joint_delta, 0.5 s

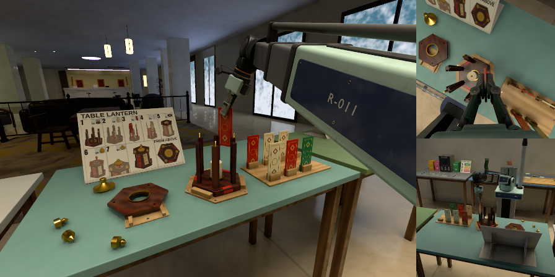R joints 20 106 95 95 20 -89 -47, 724 -159 274, 39 23 -89, 50 -86 0, 3. Torso joints 663. Camera 102 209 365, 87 -42 -26, -43 -90 -2

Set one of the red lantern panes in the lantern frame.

R500416489489502580471497
